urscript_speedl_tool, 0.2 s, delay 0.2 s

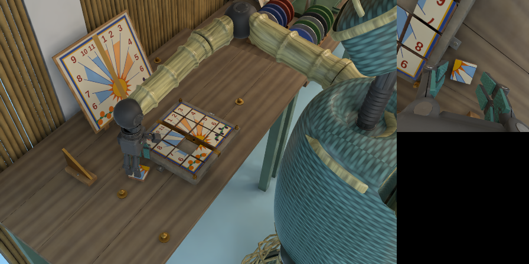R -196 1036 803, 1 100 0, -29 0 -96, 71. Base. Camera 1095, 0 74 67, 100 0 0

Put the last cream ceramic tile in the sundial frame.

speedl(in_tool([0.001, -0.002, 0.008, 0.00, 0.00, 0.00]), a=5)
rq_move(93)
set_base([0.000, 0.000, 0.00])
